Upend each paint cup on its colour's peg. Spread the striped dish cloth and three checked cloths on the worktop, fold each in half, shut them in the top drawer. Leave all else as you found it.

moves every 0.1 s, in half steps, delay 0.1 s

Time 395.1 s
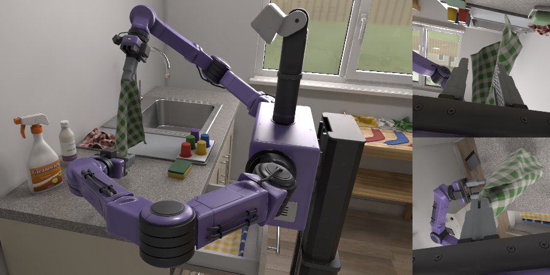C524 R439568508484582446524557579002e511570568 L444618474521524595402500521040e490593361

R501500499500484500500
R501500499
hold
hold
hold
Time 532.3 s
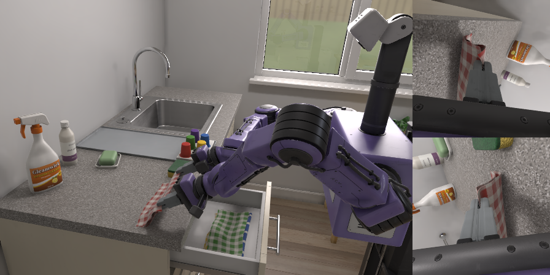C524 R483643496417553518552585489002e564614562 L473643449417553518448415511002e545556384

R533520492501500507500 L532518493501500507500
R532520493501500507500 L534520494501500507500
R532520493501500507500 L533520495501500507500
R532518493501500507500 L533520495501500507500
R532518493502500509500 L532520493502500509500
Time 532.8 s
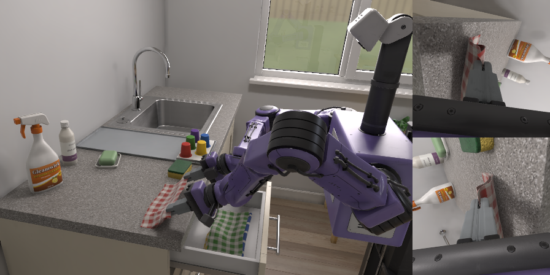C524 R489647494415549518548587490002e565615563 L480647448415549518452413510002e544559383

R532520493502500509500 L530518492502500509500
R532520493502500509500 L532520493502500509500
R532522493502500509500 L530520495502500509500
R530522495502500509500 L530522495502500511500
R529522493502500511500 L529524493502500511500
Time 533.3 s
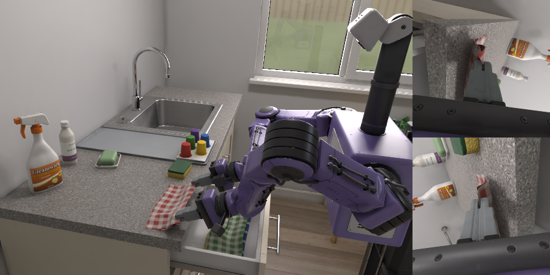C524 R496651493412543519542590491002e566616563 L487651447412543519457410509002e541563382

R527524495502502511500 L529524493502500511500
R527524495503500513500 L526524493503500513500
R527522495502500511500 L524522494503500513500
R522518494502500511500 L523520496502500511500
R517514495502500509500 L519514497501500510500
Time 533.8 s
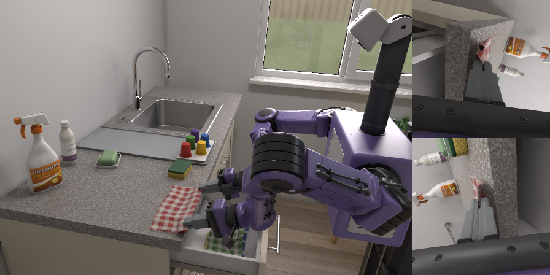C524 R501656491409536520535593493002e566618562 L492656445409535520465407507002e536570383

R511510498
hold
hold
L501500501
hold
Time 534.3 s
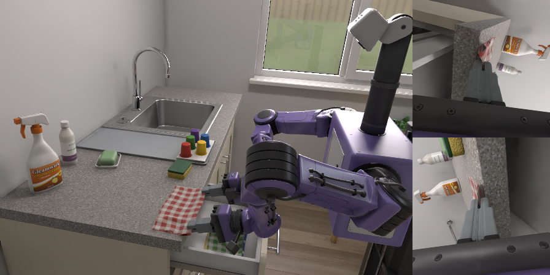C524 R504658491407532520531595494002e565619561 L495658445407531520469405507002e535574384

hold
R500498500499500501500 L500500500
hold
R500500500
R499502501 L497502500
R496504501 L497504500
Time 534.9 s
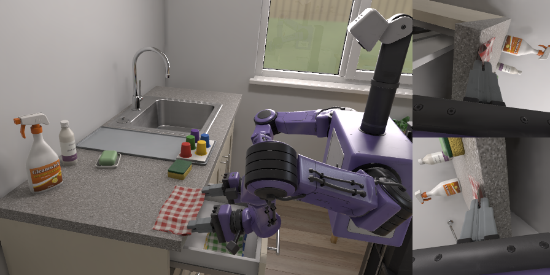C524 R504658491407532520531595493002e565619561 L495658445407531520469405507002e534574384

R496506501 L497508500
R496506501501500501534 L497508500500500500534
R497506500 L497506500
L497504500
hold
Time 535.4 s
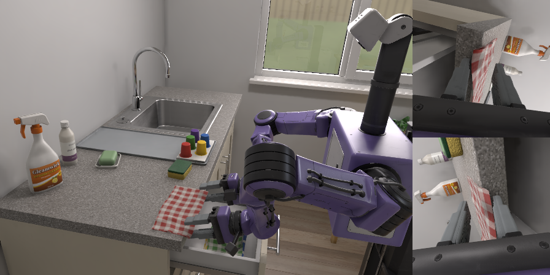C524 R503659491407531520530595493036e565620560 L494659445407531520469405507036e534575385

hold
R500500500
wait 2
R499500501500502500490 L500500500500500500490
R499498501500502500480 L499498501500500500480
R497496500 L499496501
R499494499500500500484 L499494501500500500484
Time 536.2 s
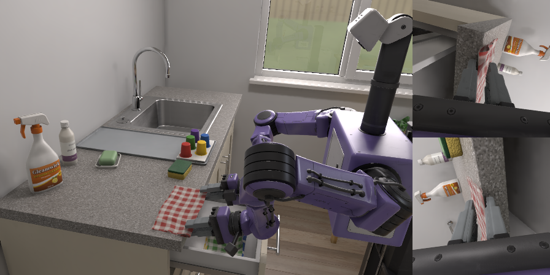C524 R503659491407531520530595493016e565620560 L494659445407532520469405507016e534575385

R501492499 L500492500
R503492500 L501492499
hold
hold
hold
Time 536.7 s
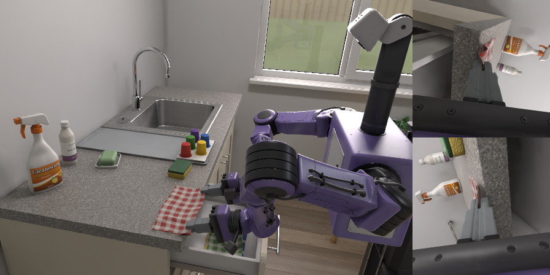C524 R503658491407531520530595493002e565619560 L494658445407532520469405507002e534574384

R500500500
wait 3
R500494500499500496500 L500494500500500494500
R501486499496500490500 L501486501499500490500
R503476500495500486500 L500476503498502486500
R503468500495498483500 L500468503497502484500e531452481
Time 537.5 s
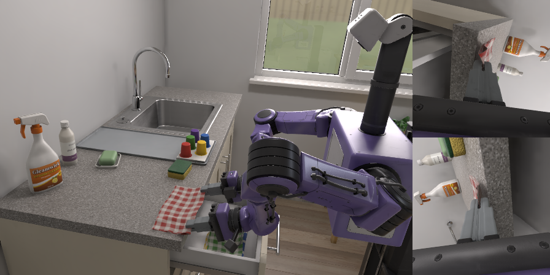C524 R503657491408534520533594492002e565619561 L494657445408535520466406507002e535572384

R504464502496498480500 L500462503497500481500e537448478
R501460501497498479500 L500460503496500480500
R501458501496500477500 L500458503494500478500
R503458503496500480500 L501458504494500478500
R507458505496500480500 L507456507497500479500
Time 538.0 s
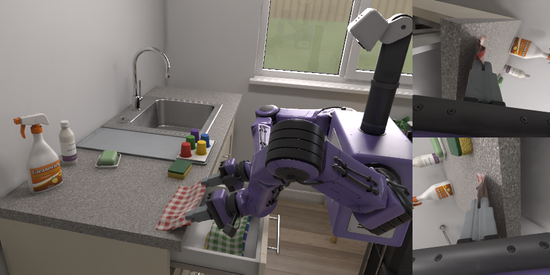C524 R503649491414548518546588490002e566615563 L493649445414547519454412510002e543561380

R512456508495500483500 L511456509497500481500
R515454511495500483500 L516454512498500483500
R520452514495500483500 L520452514497500484500
R522452515497500481500 L523452517495500483500
R524452518498500483500 L526452517495500483500
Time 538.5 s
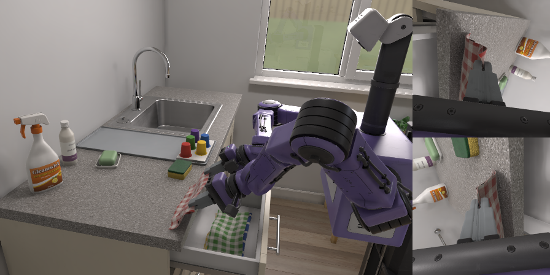C524 R506640493421559516557581487002e567610566 L496640448421558518443419512002e552551378

R527454519498500483500 L527454521498500483500
R529458520497500484500 L528458523498500483500
R526466523497502484500 L526466523497500484500
R524474524497500487500 L524474524497500487500
R521488527499500490500 L521488527498500491500
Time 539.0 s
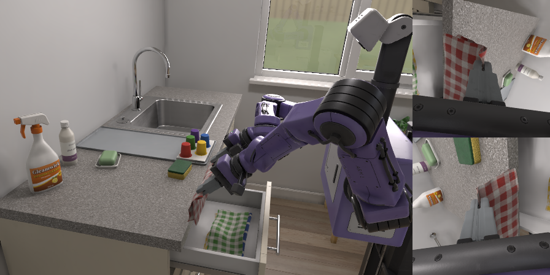C524 R512631497428568515566574485002e570605570 L502631452428568516434426514002e562543379

R519502531499500493500 L521502530499500493500
R521516535 L519516534
R520524538499500496500 L520524538499500496500
R520530541 L520530541
R519532542499500496500 L519532542499502496500e477506550
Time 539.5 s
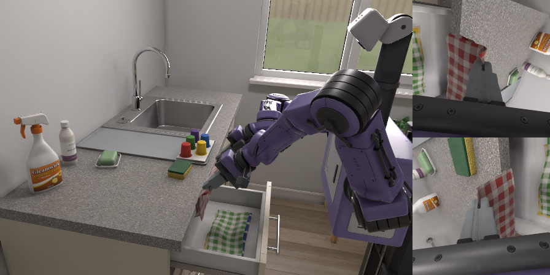C524 R516633504431571514569570485002e576605575 L506633458431571515431429514002e562541386

R517536541 L519536539e473510548
R516538536 L516538536
R514540531500500497500 L512540529500500497500
R511542525 L510542523
R503546516500500500500 L503544516501500499500
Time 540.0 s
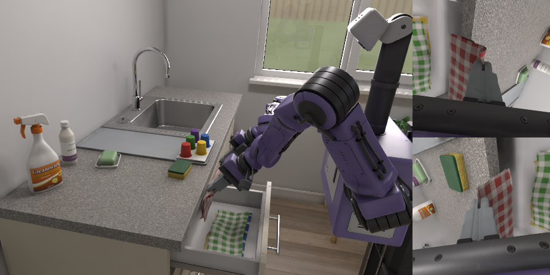C524 R519640512432572514571569485002e585609582 L509640466433572515429431515002e558542397

R494550508501500504500 L495550510502500506500
R486558505502500509500 L487558503504500510500
R481562503502500514500 L481564503503500513500
R481566503502500514500 L480564504502500514500
R483564505502500514500 L481562506502500514500
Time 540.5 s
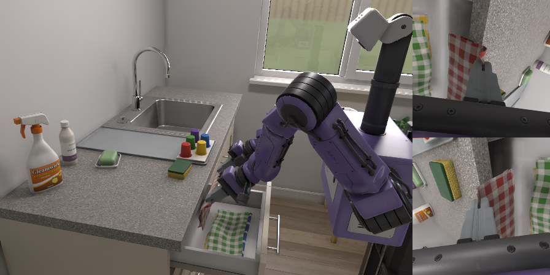C524 R517651514429569515567572485002e588615583 L507652468429569516433427514002e552547406

R484554503503500513500 L484554503503500513500
R486542502502500511500 L487544503502500511500
R492526499 L493528501
R496514501501500504500 L496512501501500504500
hold
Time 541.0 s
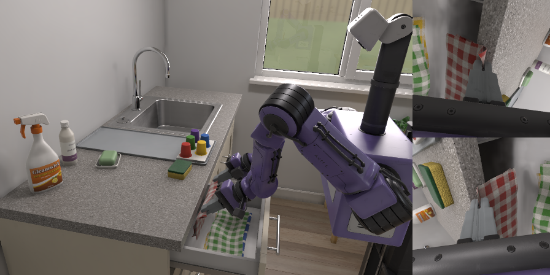C524 R514661514424563516562578486002e589620582 L504661469424563517439422513002e545555414

hold
L501500499
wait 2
L500500500
hold
R499504499 L499506499
R497516500501500504500 L497518500500500503500
R494530500502500506500 L496530498500500506500
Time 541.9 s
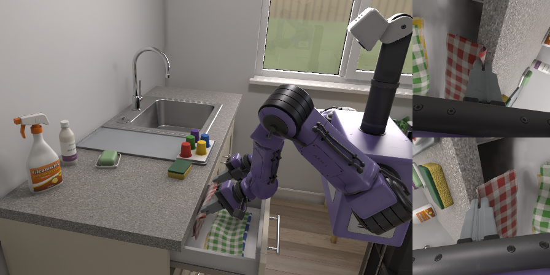C524 R514661514424562516561578487002e589620582 L504661469424562517439422512002e545556415

R494540500502500509500 L494540500499500508500e477540523
R497540500 L497540500
R503532500 L503534497
R510524496499500499500 L510524496500500500500
R517518495499500496500 L517518495499500496500
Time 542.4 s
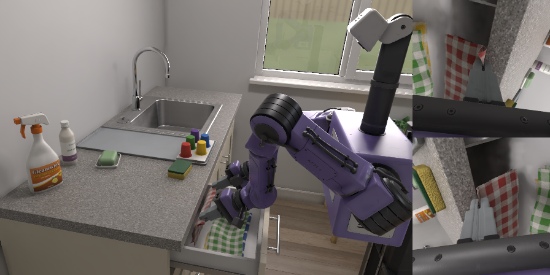C524 R513668514421559517558581487002e590624581 L504669468421559517442419513002e541563419

R522516494 L523514496
R524516494500500494500 L524514494499500493500
R526516496500500494500 L527514495
R527514495499500493500 L524516494499500493500
R526516496498500491500 L527516495498500491500
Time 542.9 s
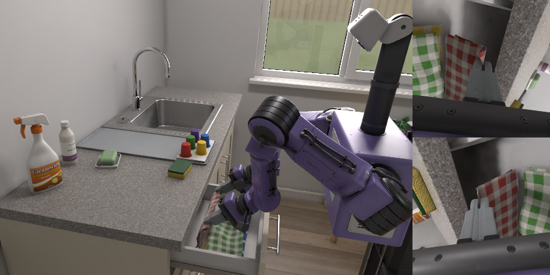C524 R518672513423561517560579487002e590625581 L508672467423562516440421513002e541564420

R524516494498500489500 L524518494497500487500
R524518494497500484500 L524518494497500484500
R524518494496500480500 L523520496497500481500
R524518494496500477500e504504502 L524520494497500479500
R524520494496500477500 L524520494496500477500
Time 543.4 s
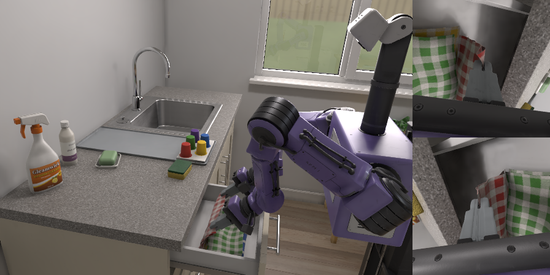C524 R523675512429568515567573486002e591625582 L513676466429568515433427515002e540564419

R524522494496500477500 L526520496494502476500
R524522494494500476500 L526520496494502476500
R526522496495500473500 L524520494495500473500
R526522496493500471500 L524522494493500471500
R524522494493500468500 L524522494493500468500
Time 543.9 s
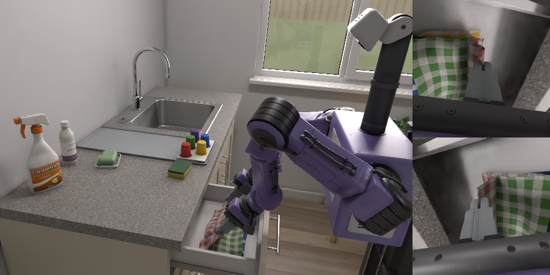C524 R528680511441580513578560483002e591626581 L518680465441580513422440517002e540564417

R526524493493500468500 L527524495493500468500
R526524493494500466500 L527524495494500466500
R526522493492500467500 L524524494494500466500
R524520494492500467500 L523520496495500467500
R523518496493500468500 L523516496495500470500e490510482
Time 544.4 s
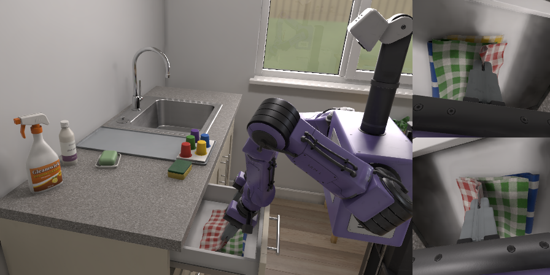C524 R533685510461592509590540481002e590626581 L523685464461592508410460520002e540564414

R523516496495500470500 L523514496495500470500e487518482
R523514496495500470500 L523514496493500471500e483520478
R520512496495500473500 L521512497493500471500
R519510497495500473500 L520512496495500473500
R517510495494500476500 L517510495496500474500
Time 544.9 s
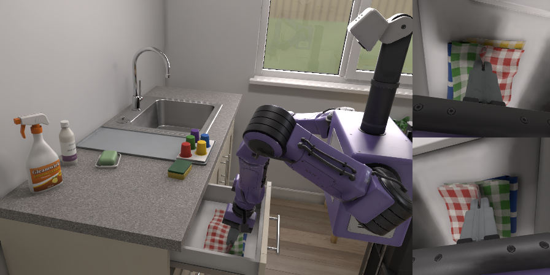C524 R538688509481598504596519479002e589626580 L528688463481598504404481521002e537567411

R516508497494500478500 L516508497496500477500
R511504498495500483500 L511506498497500481500
R507502499
L504502499
hold
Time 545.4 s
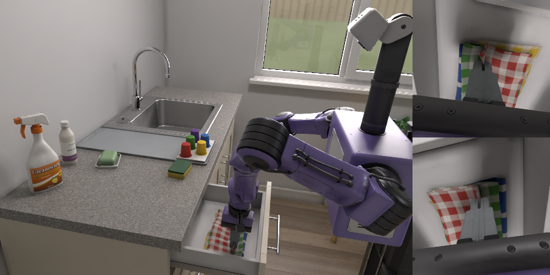C524 R541689508496600501598504479002e587627579 L531690462496600501402496521002e534572406

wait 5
L499500499
hold
hold
hold
R504500499500500494534 L503498500499500496534
R509498498498500489500 L507496499496500490500
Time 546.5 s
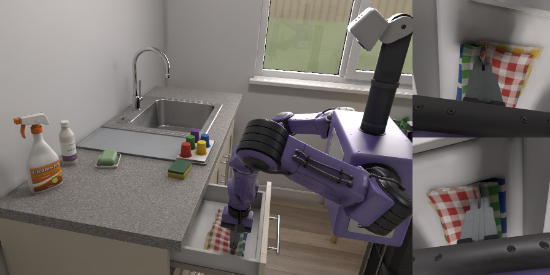C524 R541689508496600501598504479003e587627579 L531690462497600501402497521007e534572406

R513496497497500484500 L510494499495500486500
R511492498497500484500 L511490498497500484500
R507480499 L507478499
R500464500 L500462500499500496500
R493444501501500501500 L494442502501500501500
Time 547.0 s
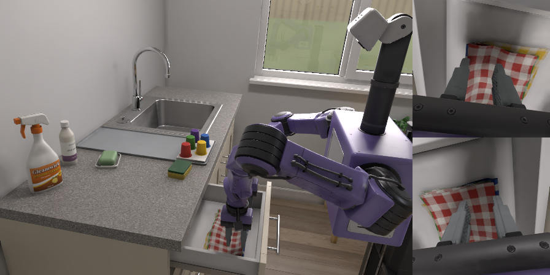C524 R543688508505600499598495479036e586626578 L532687462505600499402505521036e533573404

R491432502 L490430504501500504500e519462473
R489432502501500504500 L490432504501500504500e519466473
R491440502 L491442502
R493460501500500503500 L493462501
L497480500
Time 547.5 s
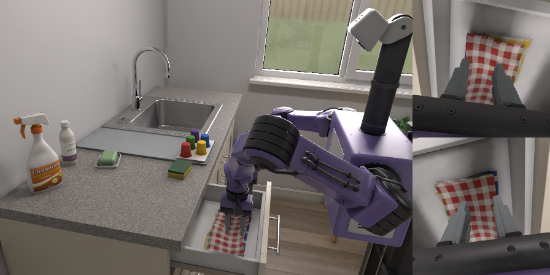C524 R541675508503600500598497479036e585621579 L531675463503600499402503521036e536567399

R500494500
hold
hold
R500478506501500501524 L501484501501500504494
R498456513 L503468503502500509500
R496426520 L507446505503500513500
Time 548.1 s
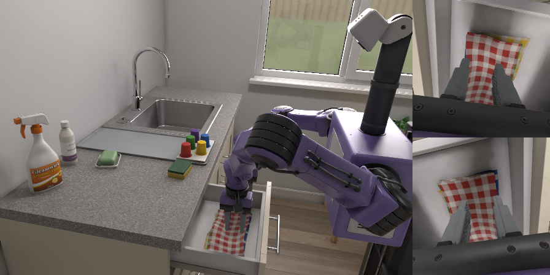C524 R541673509503600500598497479047e584619580 L530673463503600499402503521030e537565398

R497410524500500503500 L509434508502500514500
R497400530500500503500 L512434508503500516500e535452491
R495400537501500504534 L514442509503498516496e536456495
R492408548502500509500 L521460511503498519500e534460505
R488418562503500513500 L530478513504498520500e536460522
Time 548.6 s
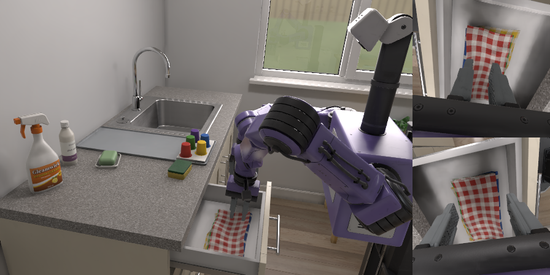C524 R540655514500600500598500479090e586610583 L532661464492600502403492521026e544556396

R487424579505500517500 L543490515504500523500
R485426594504500520500 L550494517504500523500
R484428602506500522500 L553494517504500523500
R482430607504500523500 L553496514504498523500
R481434602504500523500 L546496513504498520500
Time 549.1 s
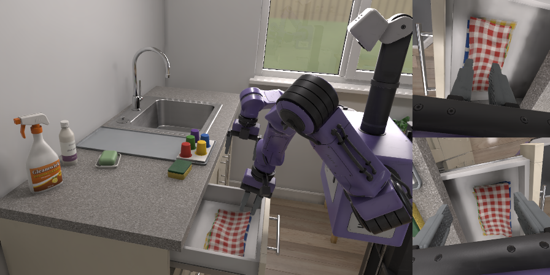C524 R537639530488599502597512479094e599602589 L540658467477597505405476520026e553547403

R483442595506502522500 L538498509505498517500
R484450581506502522500 L524500506502500511500
R488462564505500517500
R491476541504500510500
R495488521502500506500
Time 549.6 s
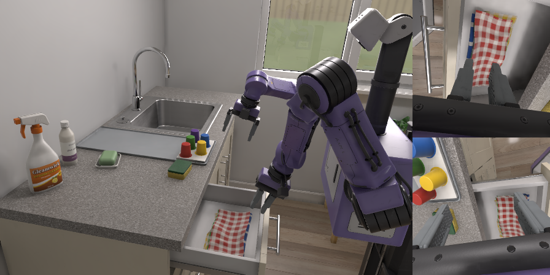C524 R534627549473596506594527479094e613599593 L548657469466594507408465518026e562541412

hold
R500498500
L500498500
hold
hold
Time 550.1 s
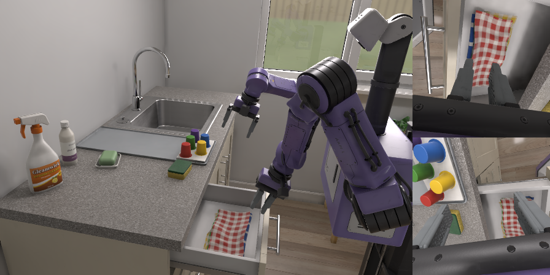C524 R533626551471595507593530479094e615599593 L547657469466594507408465518026e562541412

hold
R499500499
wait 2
B496500500
B483500500
B467500500
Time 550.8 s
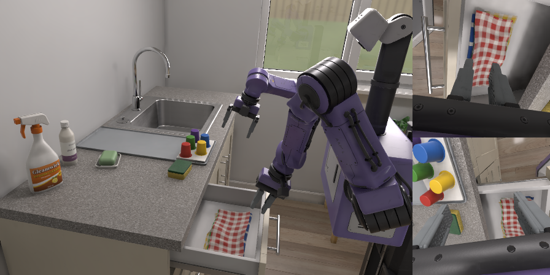C524 R534626551471596507593530479094e615599593 L548657469466594507408465519026e563541412

B456500500
B454500500
B461500500
B477500500
hold
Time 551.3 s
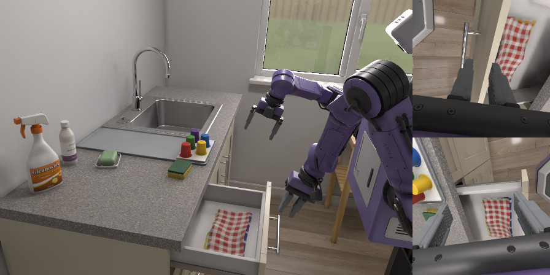C524 R556625547470595507593531480094e635599589 L570656464465593507408464518026e582541408

hold
hold
hold
hold
hold
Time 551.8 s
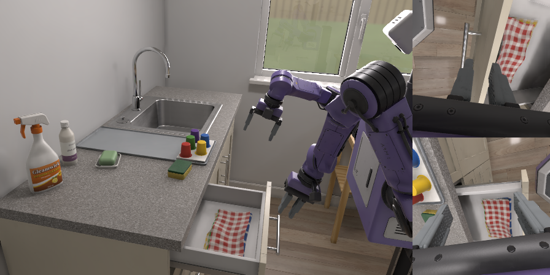C524 R555626547471595507593530480094e636599589 L569657465466594507408465518026e584541408

hold
hold
L500516506499500499496
L505530512500500497500
L507552520499500496500
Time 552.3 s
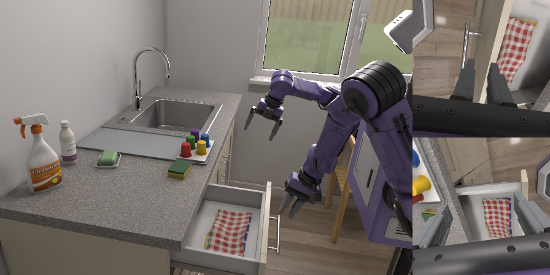C524 R555626547471595507593530479094e637599589 L569658465466594507408466519022e584541408

L507568526500500494500
L507580529500500494500e478544578
L507584529500500494500e477552577
L507582526499500496500e466560565
L506576522499500496500e458564546
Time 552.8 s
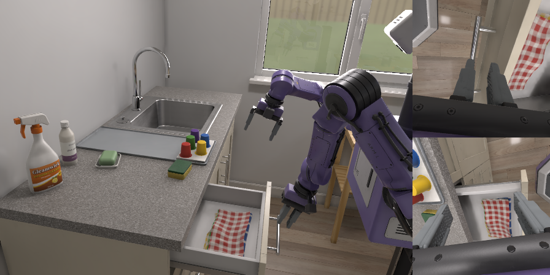C524 R555626547471595507593530479094e637599589 L570673470470595506407469519022e580548422

L501564513e450564525
L495554507e449560508
L491548502e448560498
L489544502e451558493
L489540502e458552492
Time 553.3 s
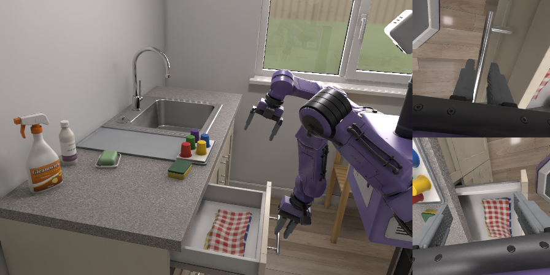C524 R555626547471595507593530480094e637599589 L570686473471596505406471519022e571561428

L489536502e466544492
L489532502e472540493
L490524501e476534492
L493516501
hold
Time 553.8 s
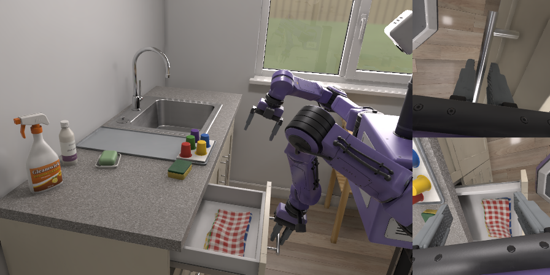C524 R555626547471595507593530479094e637599589 L568692473471596505406471519022e564571427

hold
hold
hold
L504498499500502500494
hold
L500498500501502501500
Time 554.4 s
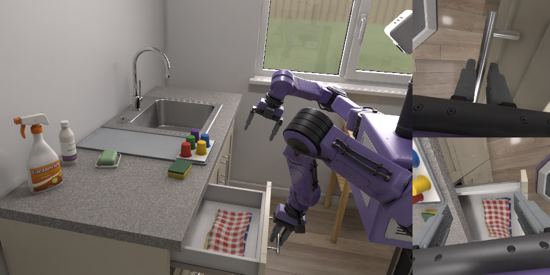C524 R555626547471595507593530479094e637599589 L568693473471596506406471519016e563572426

L491498502502500506500
L484498503502500509500
L477498504502500509500
L468498507501500510500
L463498506502500511500
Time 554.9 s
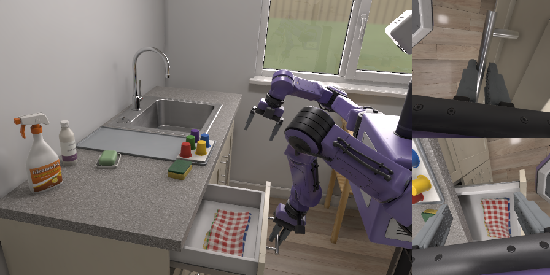C524 R555626547471595507593530480094e637599589 L566693474468594507408467519017e563571427

L461498508502500511500e495506497
L458498507502500511500e488514489
L457498509502500511500e481524485
L454498509503500513500e484520485
L454498509503500513500e491512492
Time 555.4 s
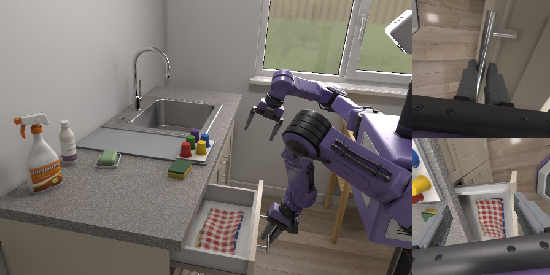C524 R555626547471595507593530480094e637599589 L559692475461592508410460518017e562573426

L454498509502500514500e496508498
L454498509502500514500
L456498507502500514500
L456498507503500513500
L456498507503500513500
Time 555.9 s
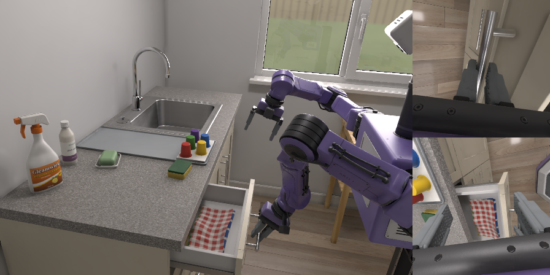C524 R555626547471595507593530479094e636599589 L550692477452587510415451517017e561575426

L456498507503500513500
L456498507502500514500
L454498509502500514500
L454498509503500516500e490522498
L453498510503500516500e481530485
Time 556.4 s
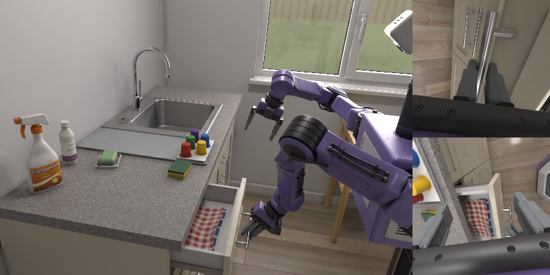C524 R555626547471595507593530479094e636599589 L541692479444582512419443516017e561577427

L451498508502500517500e481530485
L451498508502500517500
L451498508502500517500
L454498509503500516500
L454498509503500516500
